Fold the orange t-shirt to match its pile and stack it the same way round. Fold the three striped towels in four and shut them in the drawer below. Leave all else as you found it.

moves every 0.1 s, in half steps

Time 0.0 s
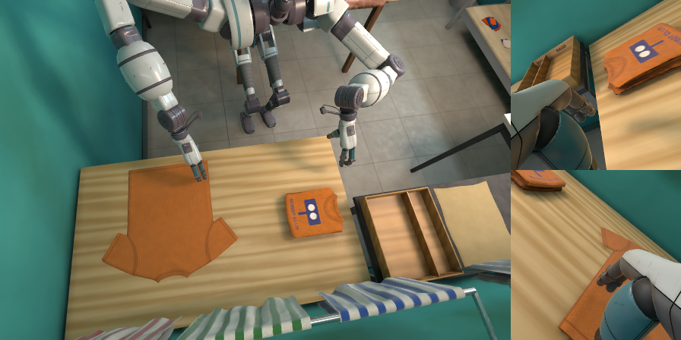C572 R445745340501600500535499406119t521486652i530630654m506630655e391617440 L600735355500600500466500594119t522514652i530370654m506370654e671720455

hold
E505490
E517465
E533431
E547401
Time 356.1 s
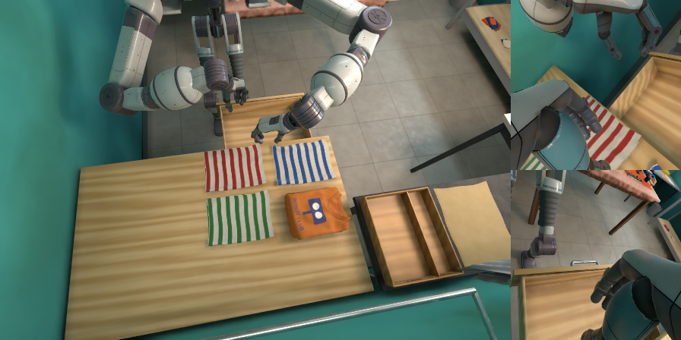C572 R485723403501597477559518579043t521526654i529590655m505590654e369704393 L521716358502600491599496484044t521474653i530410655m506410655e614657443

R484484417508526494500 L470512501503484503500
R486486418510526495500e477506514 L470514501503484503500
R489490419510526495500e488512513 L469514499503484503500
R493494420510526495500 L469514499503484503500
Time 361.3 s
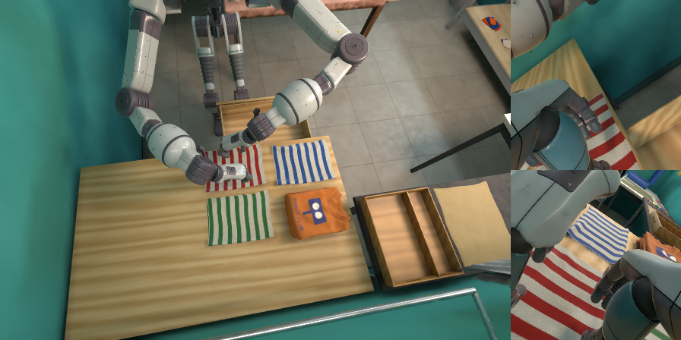C572 R487745323499600501599501514044t521526654i529590655m506590654e383707391 L484745356501600498599499515044t521474653i530410654m506410655e597670425

R500518500 L498516499499500502500
R500522500499500497500 L498520499501500503500
R499522502499498497500 L500522500501498503500
R499522502499498497500 L498524499501498503500
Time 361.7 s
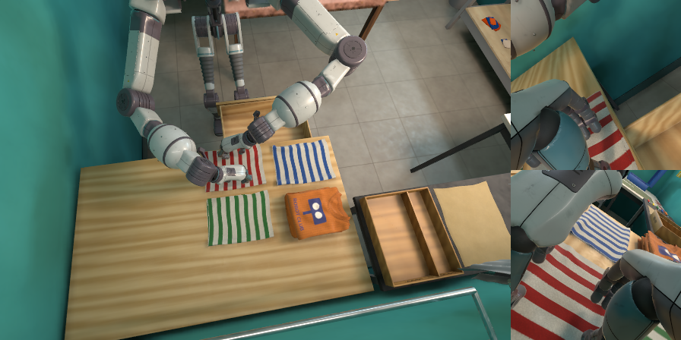C572 R487749323501600501599499515044t521526654i529590655m506590654e383709392 L483749356500600499599500515044t521474653i530410654m506410655e596672425

R499522502 L498522499
R502522501499500497500 L498520499501500503500e498508499
R502518501 L500518500
R500514500 L501514498499500502500
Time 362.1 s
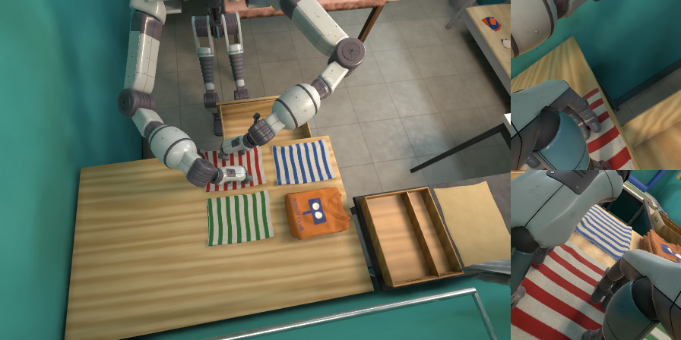C572 R487753323502600500599498515044t521526653i529590655m506590654e383711393 L483753355498600500599502515044t521475653i530410654m506410655e596674425

hold
R500508500501500498500t500499500
hold
hold
Rt501500500 Li500499500
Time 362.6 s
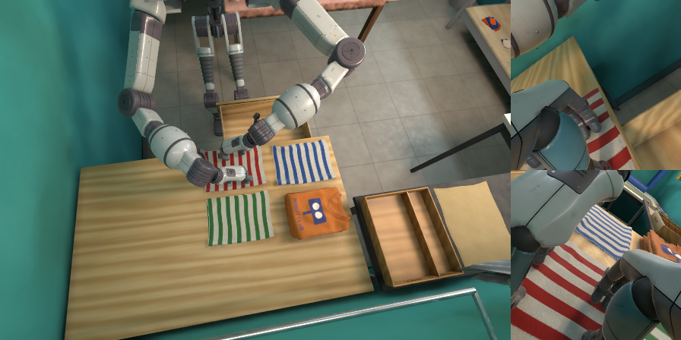C572 R487753323502600500599498515044t521526653i529590655m506590654e383711393 L483753355499600499599502516044t522475653i530410654m506410655e596674425

Rt500504500i500496500m500496500 Lt500497500i500503500m500504500
Rt500505500i500495500m500495500 Lt500496500m500505500
Rm500495500 Li500504500m500505500
Rt500505500i500495500m500495500 Lt500495500i500504500m500505500
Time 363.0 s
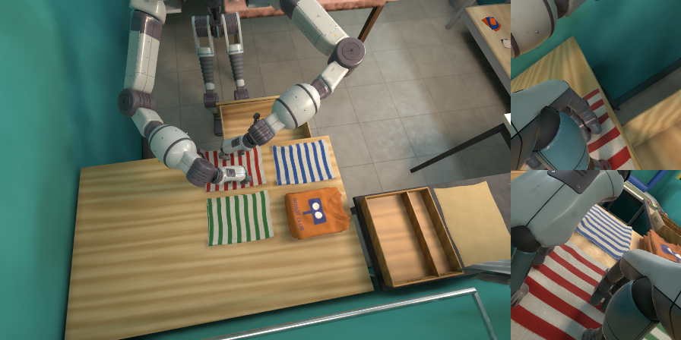C572 R487753323502600500599498515036t521528653i529586654m506585654e383711393 L483753355499600499599502515038t522473653i530413654m506415655e596674425

Rt500505500i500495500m500495500 Lm500505500
Rt500505500i500495500m500495500 Lt500495500i500504500m500505500
Rt501506500i500495500m500495500 Lt500495500i500504500m500505500
Rt501506500i500495500m500495500 Lt500495500m500505500
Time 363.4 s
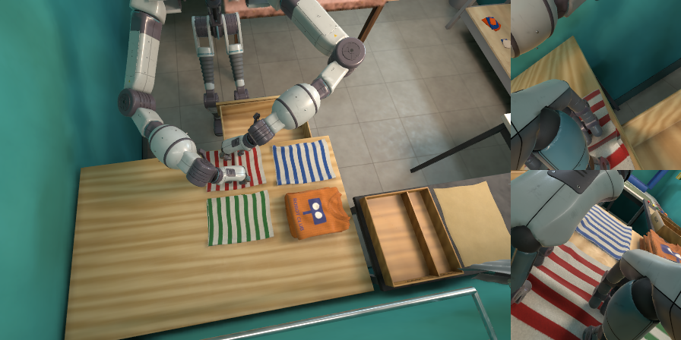C572 R487753323502600500599498515026t521532654i529579655m506579654e383711393 L483753355499600499599502515029t521469653i530418654m506421655e596674425

Rt501506500i500495500m500495500 Lt500495500i500504500m500505500
Rt500507500i500495500m500495500 Lt500494500m500505500
Rt500507499i500495500m500495500 Lt500494500i500504501m500506500
Rt500507499i500495500m500495500 Lt500494500i500504501m500506500
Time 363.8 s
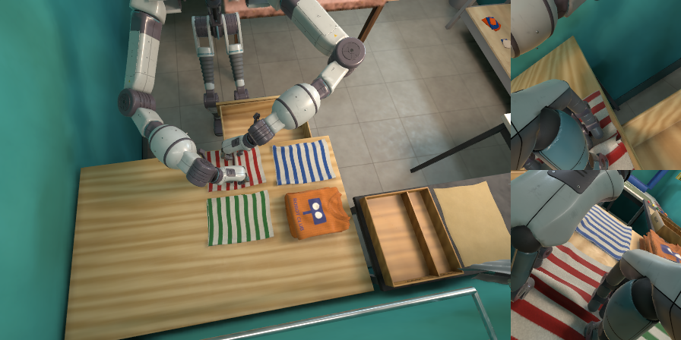C572 R487753323502600500599498515014t521538654i529573655m506573655e383711393 L483753355499600499599502515019t521464654i530422655m506428655e596674425

Rt500507500i500495500m500495500 Lt500493500i500505500m500506500
Ri501494500m500495500 Lt500493499i500507499m500506499
Rt500501500i501494500m500495500 Lt501493499i500507499m500506499
Ri500494500m500494500 Lt501494500i500506500m500506500
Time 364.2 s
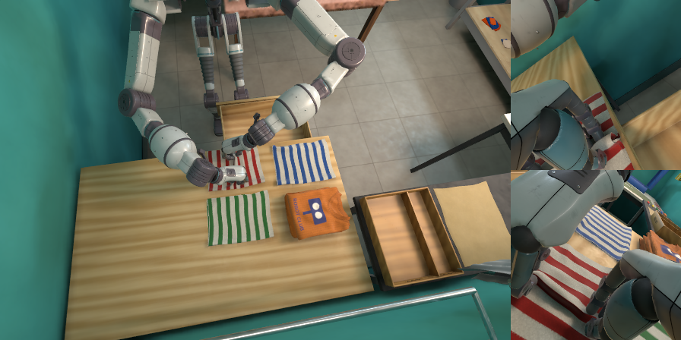C572 R487753323502600500599498515006t521541654i530567655m506567655e383711393 L483753355498600499599502515006t521458653i530429655m506434654e596675425

Ri500493499m500494500 Li500505500m500505500
Rm500494499 Lt500494500i500505500m500504500
Rt501508498m500499498 Lt500497499i500506499
Rt501514496i499494497m500499498 Li500506500
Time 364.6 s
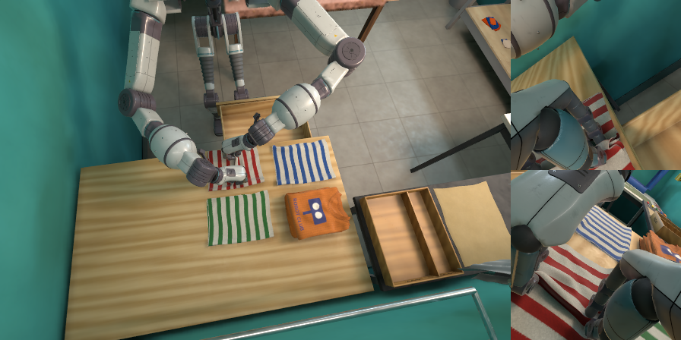C572 R487753323503600500599497515000t521542653i530563655m506562654e383711393 L483753355498600499599502515001t521457654i530435655m506437655e596674425

Rt502518495i499491496m500498498 Li500505500m500503499
Lt501493499i499501499
L499508502t501487497i499504498m500504498
Lt502482495i499507496m501506497
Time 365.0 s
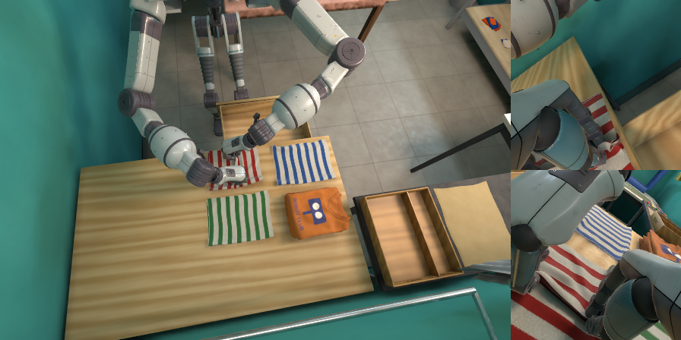C572 R487753323503600500599497515000t521546653i530562654m506560652e383711393 L483753355498600499599502515000t520456654i529436655m505438655e596674425

Lt502481494i500509496
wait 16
R500500500 L499502502
R500494500 L499496502
R501486498t502513496 L500488500
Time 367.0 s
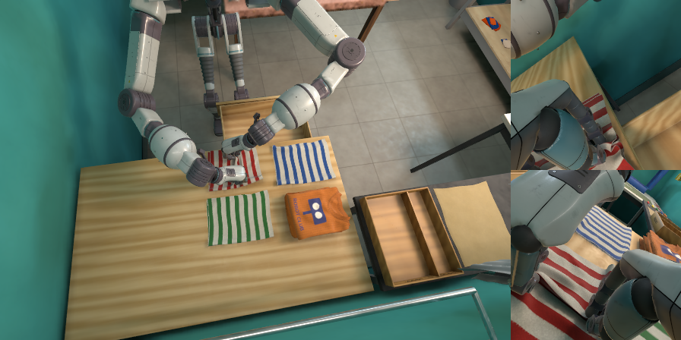C572 R487752323503600500599497515000t521547652i530562654m506560652e383711393 L483752355498600499599502515000t521454654i530436654m506438655e596674425

R501480498e496484492 L500480500
R500476500i499491497 L500474500
R498474499 L499474502
R500474500 L500476500
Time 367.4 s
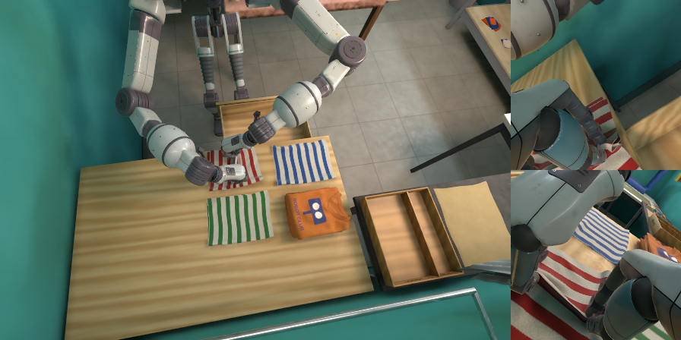C572 R487748323503600500599497515000t520549652i530562655m506560652e382709392 L483748355498600499599502515000t521454654i530436654m506439655e597672425

R500474500m500499500 L500476500
R500476500t502511497 L500476500
R500478500 L499478502e503484499
R500482500i500490496 L500482500
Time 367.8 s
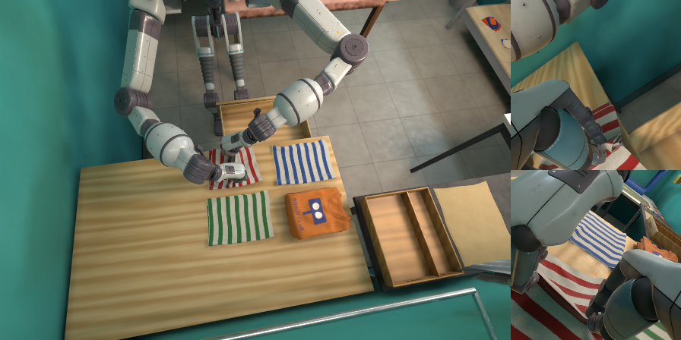C572 R487743323503600500599497515000t520551652i530561654m506561653e381707391 L483743355498600499599502515000t521454654i530436654m506439655e597670425

R500486500m501497500 L500486500
Rm501497499 L500492500
Rt503510497
Ri498494497m500499499
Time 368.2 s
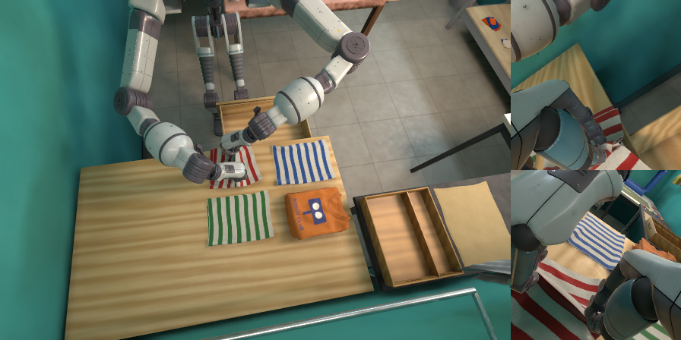C572 R487741323503600500599497515000t520550652i531561654m506560653e381706391 L483741355498600499599502515000t521454654i530436654m506439655e598669425

hold
Rm500499499
R500496500t502504499i500496498m500501500 L500498500
R500490500t502498500i501500499m500502500 L500490500
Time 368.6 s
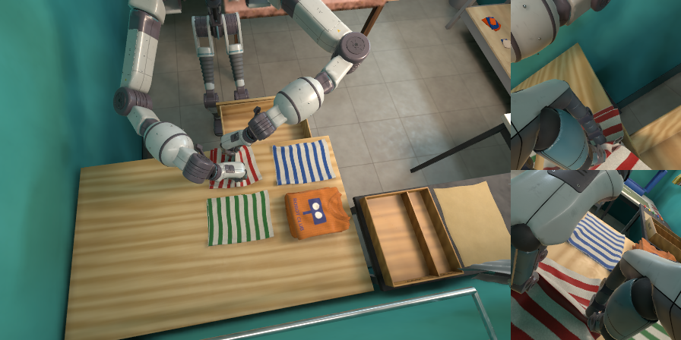C572 R487741323503600500599497515000t520551652i529563654m506561653e381706391 L483741355498600499599502515000t521454654i530436654m506439655e598669425

R500482500t501498500i501500500 L500482500
R500476500499500502500 L500476500
R500472500t501499500m500501501 L500472500
R502470501t501500500 L500470500501500498500
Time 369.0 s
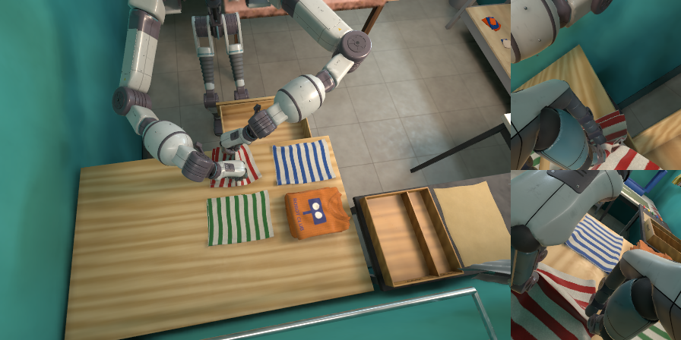C572 R487736323502600500599498515000t520549652i530564655m506563654e381704390 L483737355498600499599502515000t521454654i530436654m506439655e598667425

R501472503 L500472500
R500472500t502503500i499497499m500499500 L498472499e501478496
R500472500t502508498i499494498m500497499 L500472500
R500470500499500502500t502509498i499494497 L500470500
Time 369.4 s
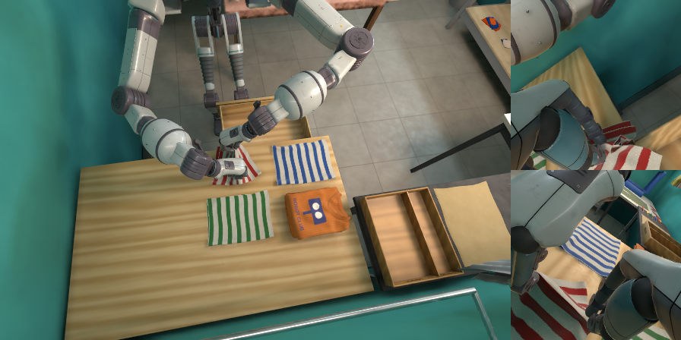C572 R487731323502600500599498515000t520550652i530563655m506563654e381702388 L483731355499600499599501515000t521454654i530436654m506439655e598663425

R500470500t501500500i500499499m500500499 L500470500
R500472500m500501500 L500470500501500498500
R500472500t501499500i500499500 L500472500
R501470498 L498472499
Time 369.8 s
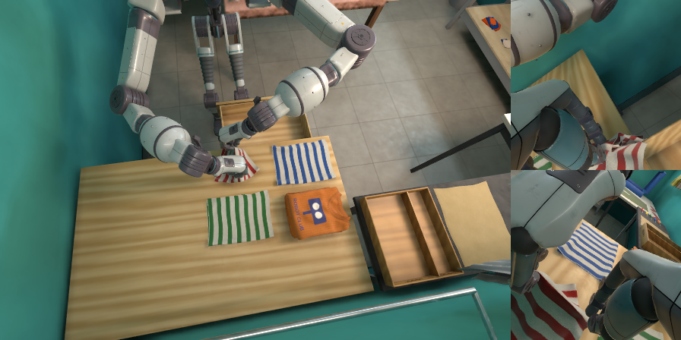C572 R487725323501600500599499515000t520549652i530564654m506563654e381700387 L483725355500600499599500515000t521454654i530436654m506439655e598661425

R501470498 L500472500
R502472501501500503500 L500470500
R501476503 L500474500e499482497
R500480500t502501500i500498499 L500480500
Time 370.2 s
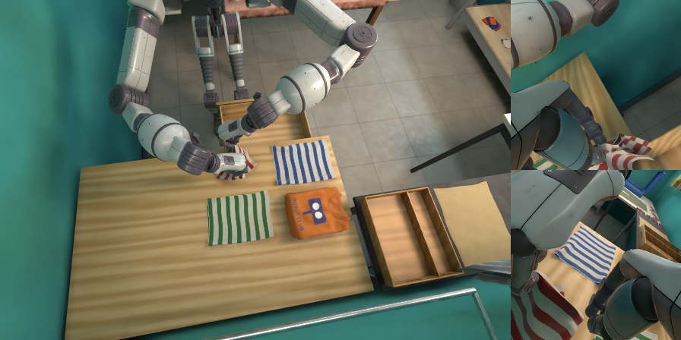C572 R488719323500600500599500515000t520549652i530564655m506563654e382697386 L483719355500600500599500515000t521454654i530436654m506439655e599658425

R498488499 L500488500
hold
R500498500
hold
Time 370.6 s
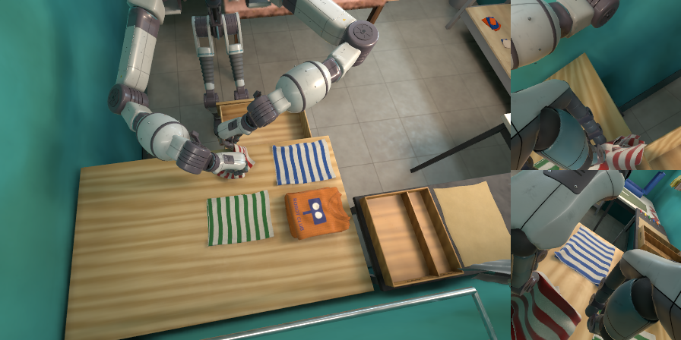C572 R487718323500600500599500515000t520549652i530563654m506563654e382696385 L483718355500600500599500515000t521454654i530436654m506439655e599657425

hold
hold
hold
hold
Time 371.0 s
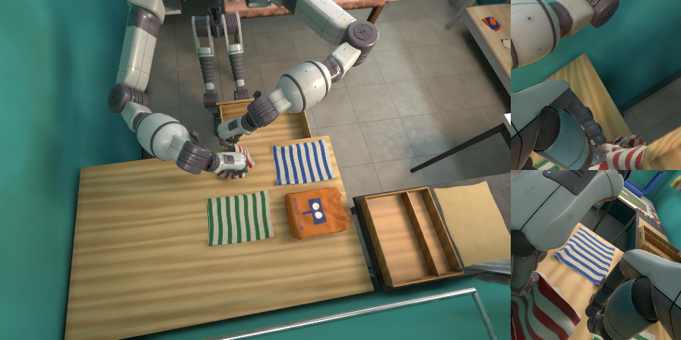C572 R487718323500600500599500515000t520549652i530563654m506563654e382696385 L483718355500600500599500515000t521454654i530436654m506439655e599657425

hold
hold
hold
R503502499506498502500i500499500
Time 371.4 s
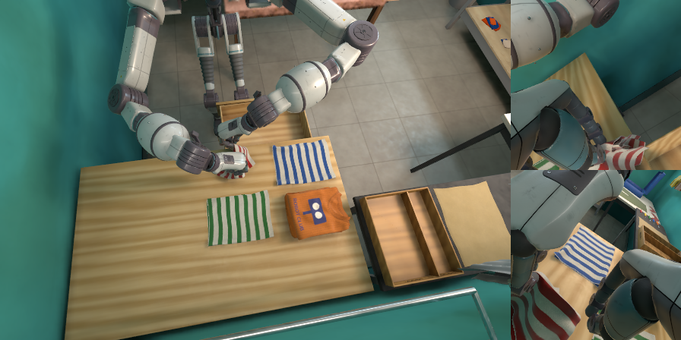C572 R487718323500600500599500515000t520549652i530563654m506563654e382696385 L483718355500600500599500515000t521454654i530436654m506439655e599657425

R504504499514498502500t501493501i500508501m500509501
R509504499522496505500t501481502i500517502m500519501
R509506497525496506500t501475501i500527501m500523501e541480483
R511504497527496506500t500480500i499519500m500515499
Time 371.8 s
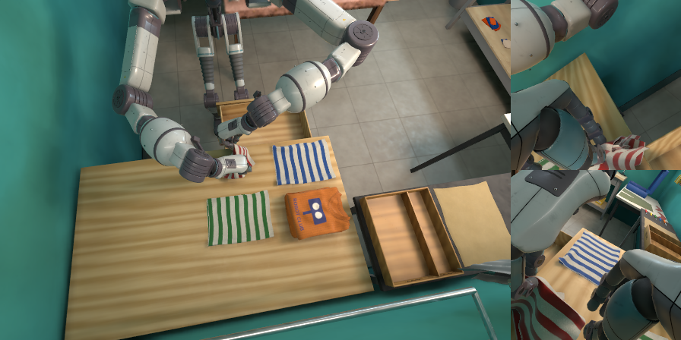C572 R489718324497599513598500518027t521533654i530580656m506580655e389694383 L483718355500600500599500515000t521454654i530436654m506439655e599657425

R509504497530498505500i500514498m500514499
R511506499530496505500i500507499m500509500
R509506497529496507500
R509506497527496506500
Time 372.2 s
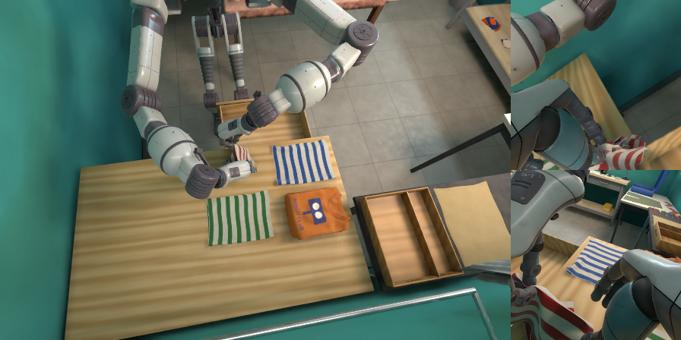C572 R490719324493594533598500520051t521522653i530594655m506594655e399690380 L483718355500600500599500515000t521454654i530436654m506439655e599657425

R511508497529496507500
R511508499529496507500e560468487
R511506497527496506500e559458487
R507506498521496506500
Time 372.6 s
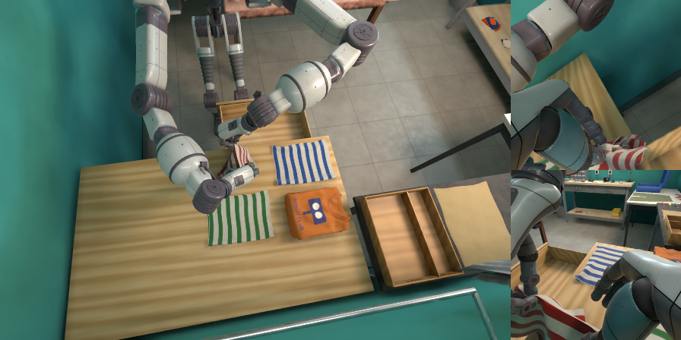C572 R492721324488585551597500523052t521522653i530594655m506594655e412685378 L483718355500600500599500515000t521454654i530436654m506439655e599657425

R504504499515498505500
R503508505
R498512508502500501500e490500499
R496520513e477504499
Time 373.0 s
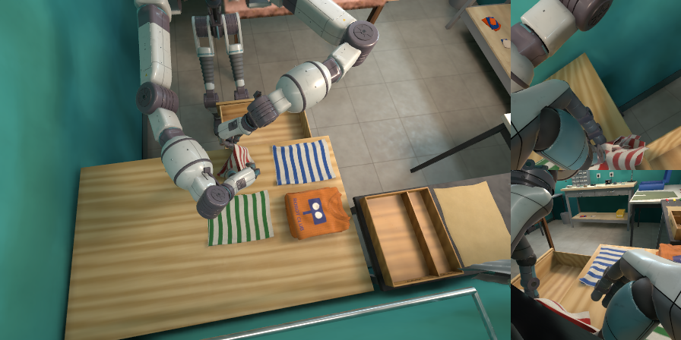C572 R493722325486581557597500524052t521522653i530594655m506594655e416683378 L483718355500600500599500515000t521454654i530436654m506439655e599657425

R495522517e473510500
R496528520
R496528520
R495526517
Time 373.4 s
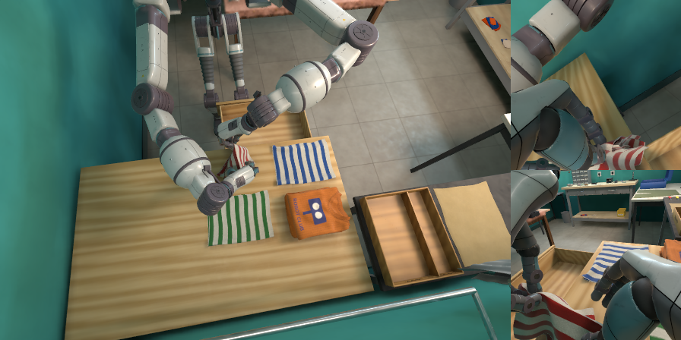C572 R492727329486581557597500524052t521522653i530594655m506594655e411686378 L483718355500600500599500515000t521454654i530436654m506439655e599657425

R495528517
R494526519
R496526520
R496526520
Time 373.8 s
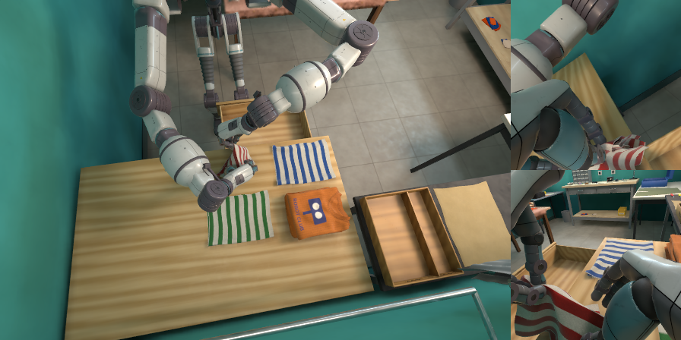C572 R491732333486581557597500524052t521522653i530594655m506594655e407691380 L483718355500600500599500515000t521454654i530436654m506439655e599657425

R497526518
R496522513502500501500
R496516511
hold
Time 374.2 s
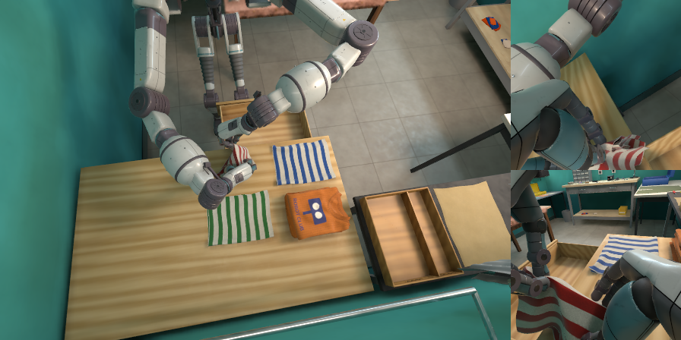C572 R490737336486581557597500524052t521522653i530594655m506594655e404694381 L483718355500600500599500515000t521454654i530436654m506439655e599657425

R499502502
hold
hold
Rt500506500i500496500m500496500
Rt500508500i500495500m500495500
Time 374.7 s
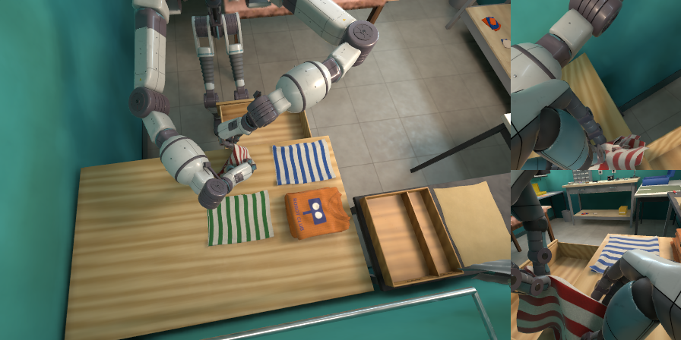C572 R490737336486581557597500524047t521525653i530592655m506592655e404695382 L483718355500600500599500515000t521454654i530436654m506439655e599657425

Ri500495500m500495500
Rt500505500i500495500m500495500
Rt500504500i500495500m500495500
Rt500504500i500495500m500495500
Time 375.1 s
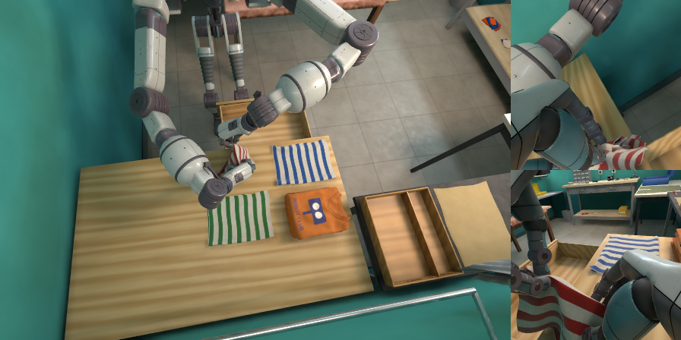C572 R490737336486581557597500524034t521531653i530586655m506586655e404695382 L483718355500600500599500515000t521454654i530436654m506439655e599657425

Rt500504500i500495500m500495500
Rt500504500i500495500m500495500
Rt500504500i500495500m500495500
Rt500504500i500495500m500495500
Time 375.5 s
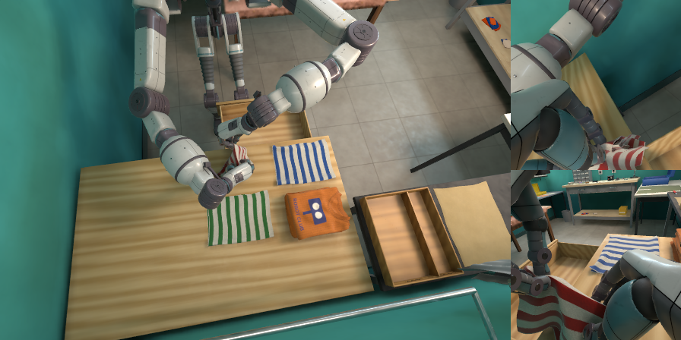C572 R490737336486581557597500524023t522536653i530580655m506580655e404695382 L483718355500600500599500515000t521454654i530436654m506439655e599657425

Rt500505500i500495500m500495500
Rt500505500i500495500m500494500
Rt500505500i500494500m500494500
Rt500505500i500494500m500494500
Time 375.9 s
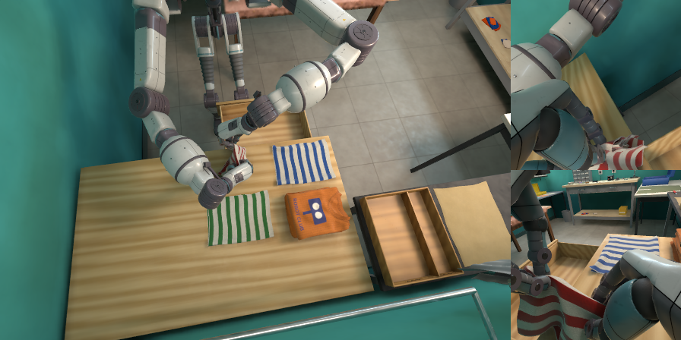C572 R490737336486581557597500524011t522542654i530573655m506573655e404695382 L483718355500600500599500515000t521454654i530436654m506439655e599657425

Rt500505500i500494500m500494500
Rt500505500i500494500m500494500
Rt500505500i500494500m500494500
Rt500506500i500493500m500494500
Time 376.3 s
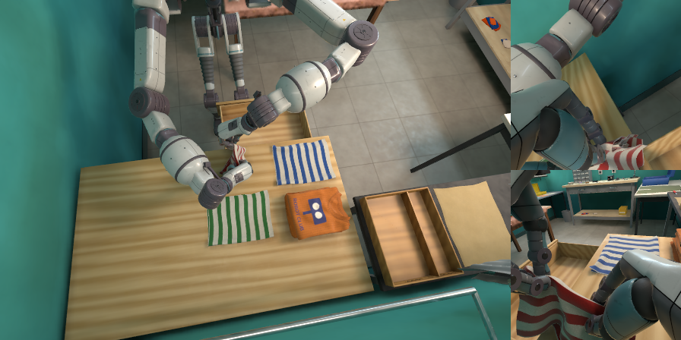C572 R490737336486581557597500524001t522545654i530567656m506566655e404695382 L483718355500600500599500515000t521454654i530436654m506439655e599657425

Rt500507499i500493499m500494499
Rt500507498m500497498
Rt501515495i499489496m500495497
Rt501520494i499486495m500493497
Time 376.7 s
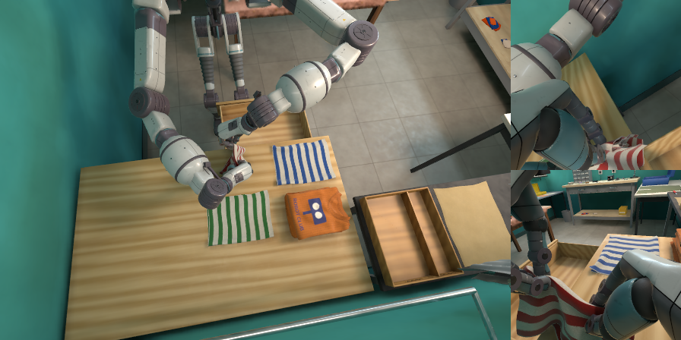C572 R490737336486581557597500524000t521545655i530565656m506564655e404695382 L483718355500600500599500515000t521454654i530436654m506439655e599657425

Rt502522493i499486495
hold
hold
hold
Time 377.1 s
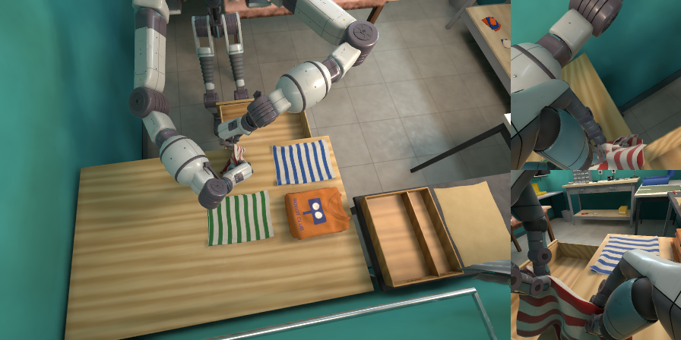C572 R490737336486581557597500524000t521545655i530564655m505563655e404695382 L483718355500600500599500515000t521454654i530436654m506439655e599657425

hold
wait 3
R501496498494500498500
R500492494490502497500
R497488491486502498500
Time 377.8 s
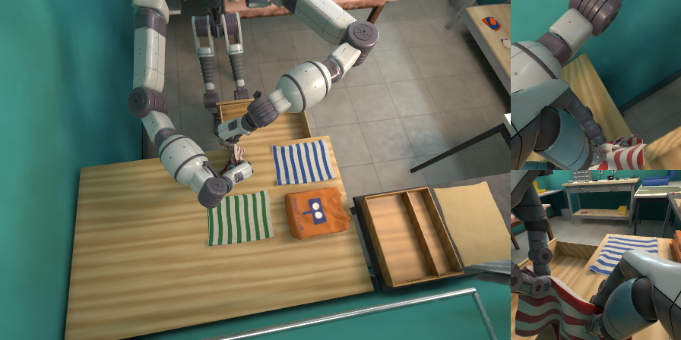C572 R490736335487583555597500524000t521545655i530564655m505563655e403695382 L483718355500600500599500515000t521454654i530436654m506439655e599657425

R497486489482504497500e467490498
R497482489480504496500
R497482491481504494500
R497482491481502494500
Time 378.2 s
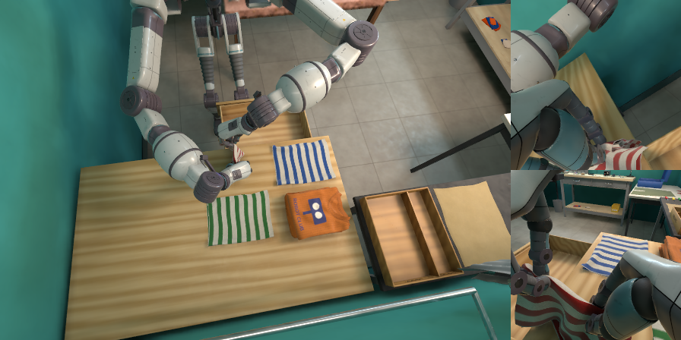C572 R489733333490589544598500521000t521545655i530564655m505563655e396693382 L483718355500600500599500515000t521454654i530436654m506439655e599657425

R497482491481502494500
R497480491480504496500
R496482492480504496500
R495482494480504496500
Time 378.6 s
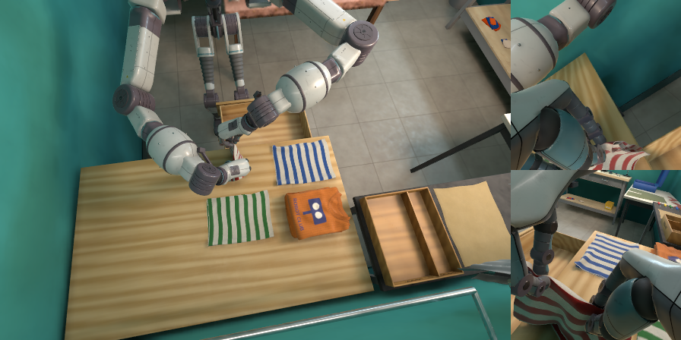C572 R489730330494595532598500519000t521545655i531564655m505563655e390692382 L483718355500600500599500515000t521454654i530436654m506439655e599657425

R495480494480502496500
R495480494482502497500
R495480494482502497500
R495482494480502496500
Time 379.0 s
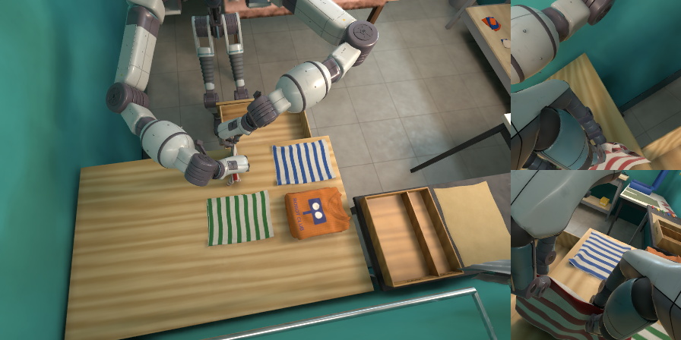C572 R488726329496598519598500517000t521545655i531564655m505563655e384691383 L483718355500600500599500515000t521454654i530436654m506439655e599657425

R495480496480502496500e467490505
R497480497480502496500
R495478496482502497500
R497482497485502495500
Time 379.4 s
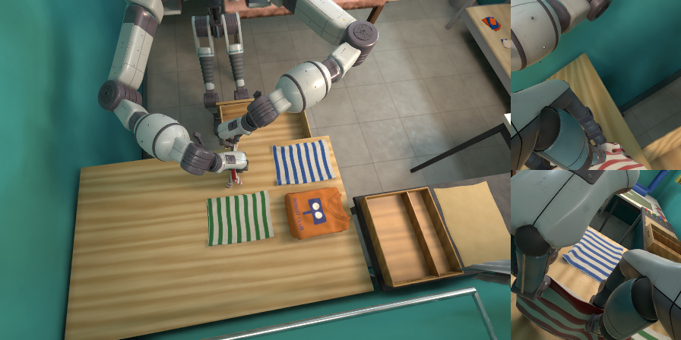C572 R488722328499600505599500516000t521545655i531564655m505563655e377690384 L483718355500600499599500515000t521454654i530436654m506439655e599657425

R497486497489500496500
Rm501494497
R499498497498500499500
R501500498
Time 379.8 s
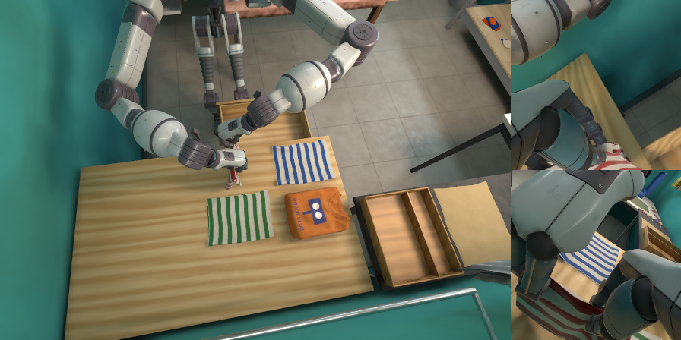C572 R487720327500600500599500515000t521545655i531564655m505563655e375690385 L483718355500600499599500515000t521454654i530436654m506439655e599657425

hold
hold
hold
hold
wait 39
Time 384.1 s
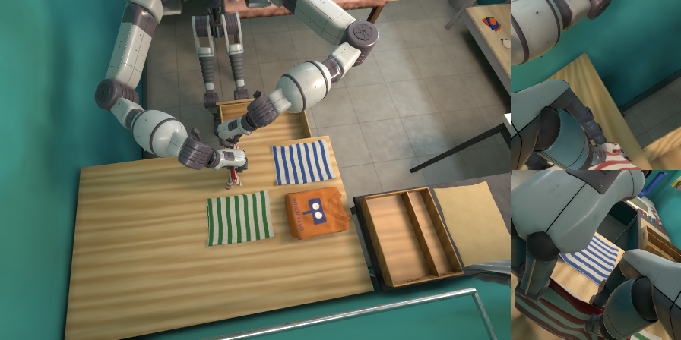C572 R487720327500600500599500515000t521545655i531564655m505563655e375690385 L483718355500600499599500515000t521454654i530436654m506439655e599657425

R491500514 L490500518
R482500530 L483500535
R470500549 L473500554
R465498558 L466500563e505488504
